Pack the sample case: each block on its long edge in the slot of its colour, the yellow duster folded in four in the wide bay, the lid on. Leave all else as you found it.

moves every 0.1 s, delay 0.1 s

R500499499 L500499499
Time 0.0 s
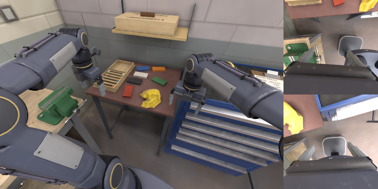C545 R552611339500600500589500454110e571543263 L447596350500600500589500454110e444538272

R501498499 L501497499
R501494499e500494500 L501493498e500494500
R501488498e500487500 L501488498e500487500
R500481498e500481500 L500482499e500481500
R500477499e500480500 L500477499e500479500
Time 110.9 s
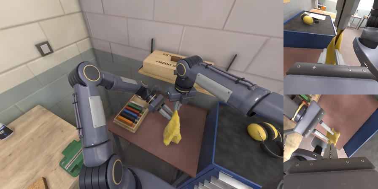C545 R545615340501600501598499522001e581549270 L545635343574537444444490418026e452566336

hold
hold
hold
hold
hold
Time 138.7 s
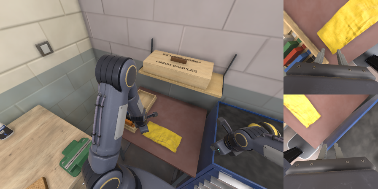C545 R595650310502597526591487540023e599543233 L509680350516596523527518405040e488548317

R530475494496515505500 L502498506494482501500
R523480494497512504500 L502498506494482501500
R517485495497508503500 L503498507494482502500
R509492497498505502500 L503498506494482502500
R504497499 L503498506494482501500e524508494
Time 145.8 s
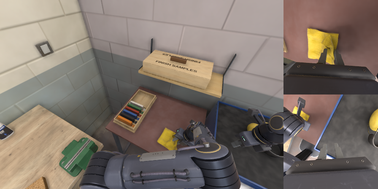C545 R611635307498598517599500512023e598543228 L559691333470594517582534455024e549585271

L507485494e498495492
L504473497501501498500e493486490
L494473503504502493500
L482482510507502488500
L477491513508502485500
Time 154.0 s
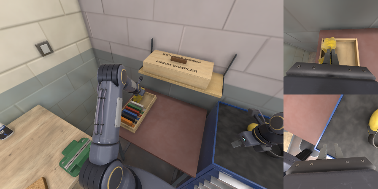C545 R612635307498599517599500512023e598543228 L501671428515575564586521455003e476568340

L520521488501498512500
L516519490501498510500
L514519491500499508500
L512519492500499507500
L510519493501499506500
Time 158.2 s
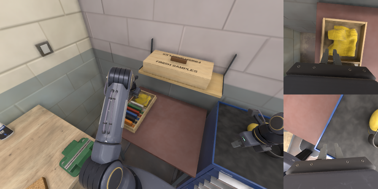C545 R612636306498599517599500512023e599543227 L489678422514595527588500453014e482574344

hold
L501499499
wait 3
L500499499500503500516
L500499500500506500500
L499500500500510500500
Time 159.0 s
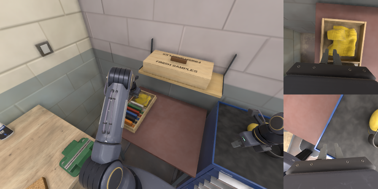C545 R612636306498599517599500512023e598543227 L490678422515595527587500451014e482574344

L499500499500513500500
L499500499500516500500
L499500500500518500500
L499501500500519500500
L499501499500520500500
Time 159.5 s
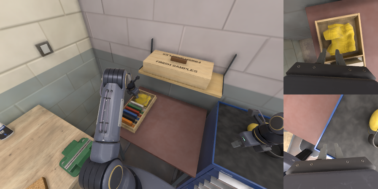C545 R612636306498598517599500512023e599543227 L490678423522595522570500429030e476576346

L499501499500519500500
L499501499500519500500
L500501499500519500500
L499501499500519500500
L499500499500519501500
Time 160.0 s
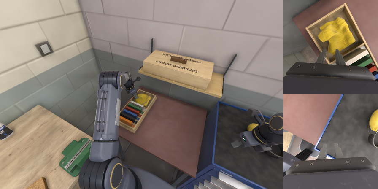C545 R612635306498599517599500512023e599543227 L489679422528595512541500409030e471581348

L499500499500519500500
L499500499500519500500
L498501499500519500500
L499501499500519500500
L499500499500518500500
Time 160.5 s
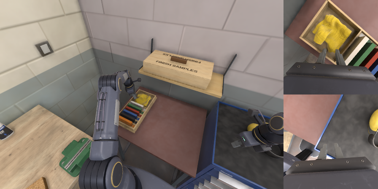C545 R612635306498599517599500512023e599543227 L489680422530596502506500400030e468588351

L498500498500518501500
L498500499500515500500
L499501499500511500500
L499500499500507500500
hold
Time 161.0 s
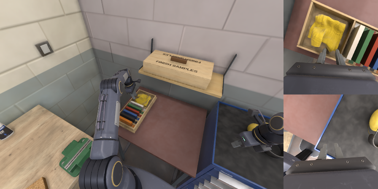C545 R612635306498599517599500512023e599543227 L488681422529596494479500402030e467595353

L500499499501501500500
hold
L500499499500500500500
hold
hold
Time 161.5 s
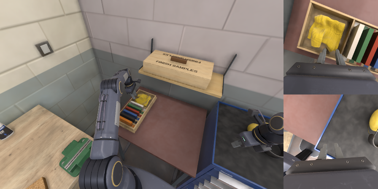C545 R612635306498599517599500512023e599543227 L488681423528596493477500403030e467595354

L500499499501502501500
L500501500502504503500
L500503501504507505500e511499500
L499505502506510507500
L499505502506511507500
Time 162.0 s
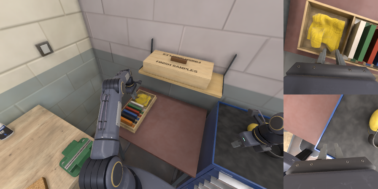C545 R612636306498599517599500513023e599543227 L488682423523597495470502405030e470595354

L499506502505509506500
L499510501503506504500
L500513500
L499513499
L499511500501500500500
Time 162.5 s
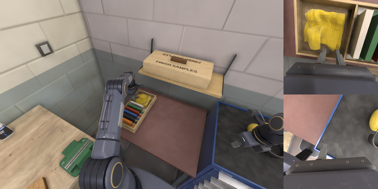C545 R612636306498599517599500512023e599543227 L487688424515599498458505409030e473596354

L500506499
hold
hold
L500499499500500500470
hold
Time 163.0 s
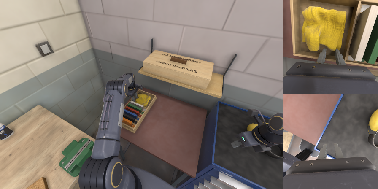C545 R612636306498599517599500512023e599543227 L487690424515599499458505409030e473598354

hold
hold
hold
hold
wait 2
L500496499500500500539
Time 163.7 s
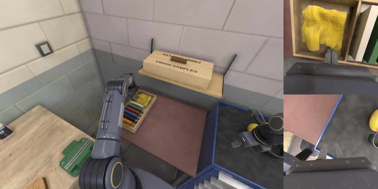C545 R612636306498599517599500512023e599543227 L487690424515599499458505409001e473598354

L500492499
L502491499
L505493498
L507497497
L507501496
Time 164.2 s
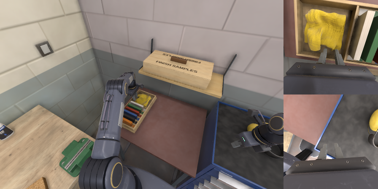C545 R612636306498599517599500512023e599543227 L489687424515599499458505409033e474596354

L504505496
L502506497
L501504499
hold
L500499499
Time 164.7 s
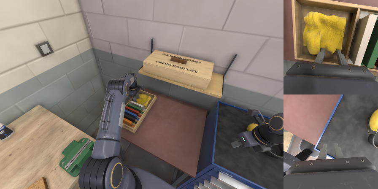C545 R612636306498599517599500512023e599543227 L491690423515599499458505409040e475597354

L500499499500500500460
L500499499
hold
hold
hold
hold
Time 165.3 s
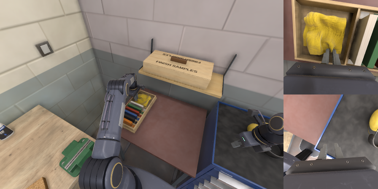C545 R612636306498599517599500512023e599543227 L491690423515599499458505409004e475597354

hold
hold
L498497496
L496496494
L495496491
L494497489
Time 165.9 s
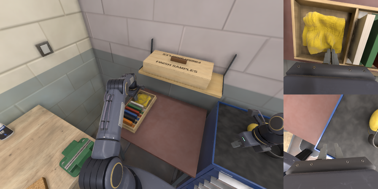C545 R612636306498599517599500512023e599543227 L490689423515599499458505409003e474595353

L495498490
L496499493500500500517
L498500496
L499500498
hold
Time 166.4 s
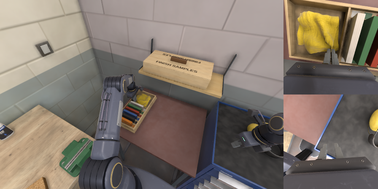C545 R612636306498599517599500512023e599543228 L488689419515599499458505409003e473591352

hold
hold
L500498499
L499494499
L498489500
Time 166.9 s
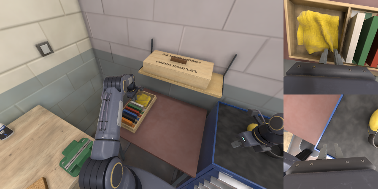C545 R612636306498599517599500512023e599543227 L488689419515599499458505409020e472591352

L498484500500499500500
L497481500499497498510
L497480499497494496500
L496482499495491494500
L496483498494490493500
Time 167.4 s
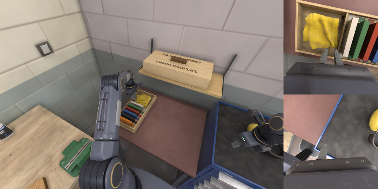C545 R612636306498599517599500512023e599543228 L487680419519598497464504407020e471587351

L496484498495490493500
L498488498497493495500
L498492499498496497500
L500496499
hold
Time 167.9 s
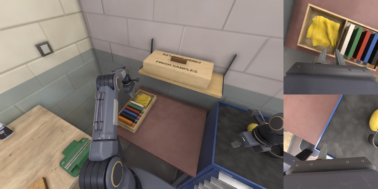C545 R612636306498599517599500512023e599543228 L485674419528596494477500403030e466586350

hold
hold
R497499501501499500500 L499494495500498500500
R493499503503497500500 L499488491500496499500
R487499506506495501500 L500476485501492497500
R481499510508493502500 L501466479502489495500
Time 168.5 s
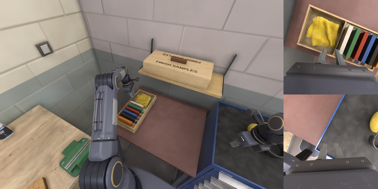C545 R610636307497598519599500514023e598542227 L485672417529595494480500402030e465583349

R475499514510490503500 L504457475503487495500e492453469
R472499516511489503500 L507452475503486494500e495454465
R475498515511490502500 L511450478502486494500e496459465
R478498512509491502500 L514450481502487495500e496465466
R484499508506494502500 L517451485502488495500
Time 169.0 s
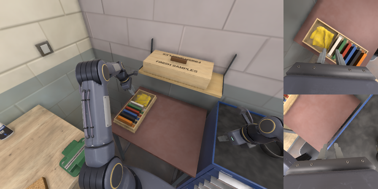C545 R598635315489593534595500531023e598542226 L488650406538592507504506400030e461559332

R491499504504497501500 L520451488502489495500
R495499502 L524449491501489495500
R499499500501499500500 L525451493501490496500
L527451496502490496500
L529452498502491496500
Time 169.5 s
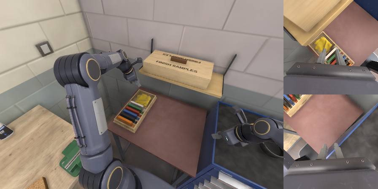C545 R593635318485591539593500537023e599542227 L498627401543589518523508403030e461547317

L530453499501491497500
L532453501501491496500
L533455502502490496500
L534458503502489496500
L538458505502488495500
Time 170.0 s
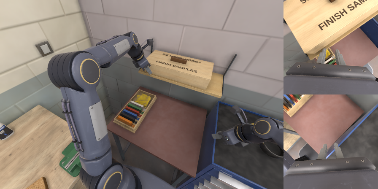C545 R593635318485591539593500537023e599542227 L515600402544585529542509410030e464543310

L539460507503487494540
L539467509503485494540
L540472511503483493540
L541480513503483493540
L537488514504483493540
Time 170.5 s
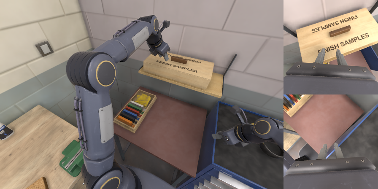C545 R593635318485591539593500537023e599542227 L537581407543578545565507424044e476543311

L536493515504483493540
L535495515503483493537
L531500514503484493500
L527504512503487494500
L515508507502492496500e522508500
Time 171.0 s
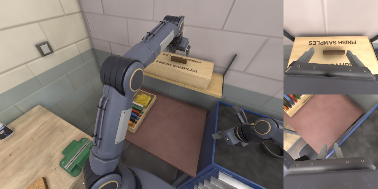C545 R593635318485591539593500537023e598542227 L555577415536571561585502448110e493547313

L505511502
L499508500
hold
hold
hold
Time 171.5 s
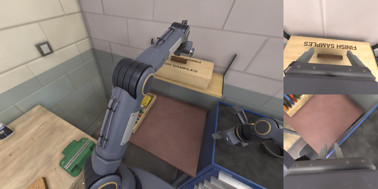C545 R593635317485591539593500537023e598542226 L560581418533568565589500454110e499549313

hold
hold
L498499498
hold
L498498499
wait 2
L498505497
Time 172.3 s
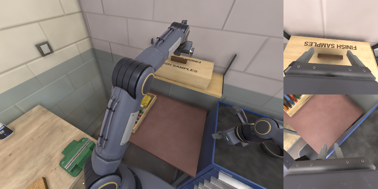C545 R593635318485591539593500537023e598542227 L559581417533568565589500454110e498549313

L497511495500501500500
L497515495
L498517497500501500460
L499515498500501500460
L499512499500500500460
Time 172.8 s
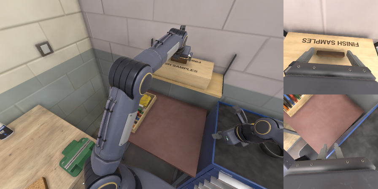C545 R593635318485591539593500537023e598542227 L559587416534568564588500453110e497548312

L498506499
L499501499501500500460
L498500499500500500490
L499500499500500500490
L499500499500500500490
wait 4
L499495499
L498489498
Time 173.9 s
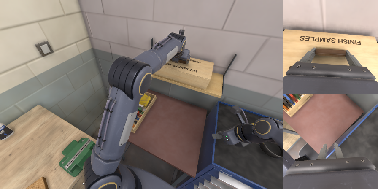C545 R593635318485591539593500537023e598542227 L559590416534568565588500453097e497548312

L496479494
L493473487501500500500
L486478473
L479490461
L475496455
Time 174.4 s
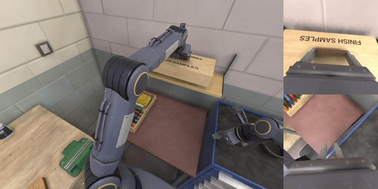C545 R593635317485591539593500537023e598542226 L556583410534569565588501453097e493544306

L474498454
L475499454
L475499454
L476499454
L475498454
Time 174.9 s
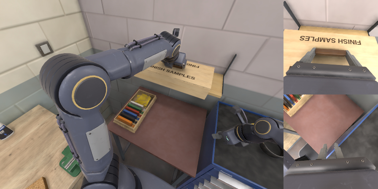C545 R593635318485591539593500537023e598542227 L545582389534568565588501453097e473535289

L475498454
L475500455
L474506457500497500500
L473513461500493500500
L475522472500488500500
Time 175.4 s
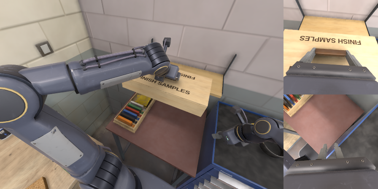C545 R593635318485591539593500537023e599543227 L532583363533568565589501455097e444539287

L477529482500485500500
L480532490500483500500
L481534493500482500500
L483532494500483500500
L483532494500483500500
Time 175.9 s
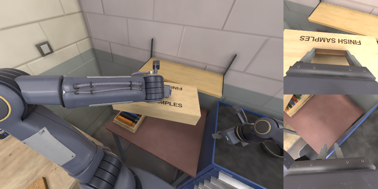C545 R593635318485591539593500537023e599543227 L521597354516568571597500478097e440541288

L483531496500483500500
L482531499500483501500
L483530502500483501500
L484529505500483500500e546491491
L485527510500483500500
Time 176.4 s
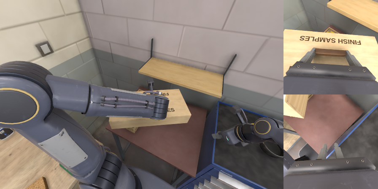C545 R593635318485591539593500537023e599542227 L511617353490568572599500514097e456536285

L485525513500483500500
R499500499 L485524517500483500500
L485522521500483500500
L486521526500483500500
L487520530500483500500
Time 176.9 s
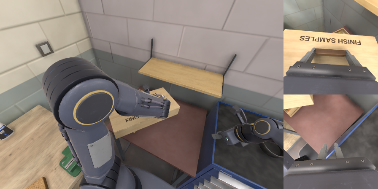C545 R593635318485591539593500537023e598543227 L504630360470568566591500542097e483535285

L488517535501484500500
L489515538501483500500
L489515541500483500500
L489514541500484500500
L489514543501484500500
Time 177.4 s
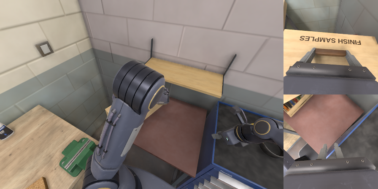C545 R593635318485591539593500537023e598542227 L497641381448568551570501571097e504545301

L490514541501484500500
L491514535501486500500
L493514528501490500500
L496511515501495500500
L499509505
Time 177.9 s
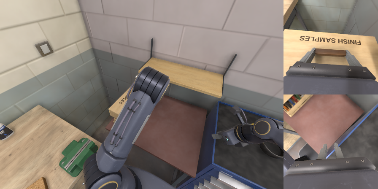C545 R593635317485591539593500537023e598542226 L491650401436568535548500588097e512562320

hold
L500500499500500500500
hold
hold
L500504499
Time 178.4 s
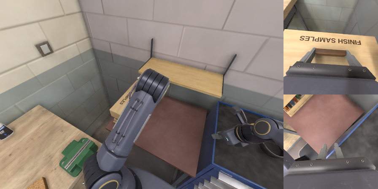C545 R593635317485591539593500537023e598542226 L491653402435568534546500589097e513564323

L500510499
L499515499
L499515499
L499515499
L500514499
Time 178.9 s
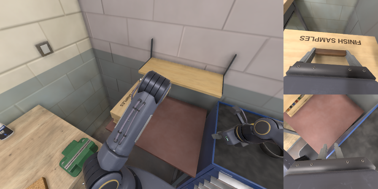C545 R593635317485591539593500537023e598542226 L491658402435568534546500589097e515568325

L500514499
L500514499
L500514499
L499513499
L498513499
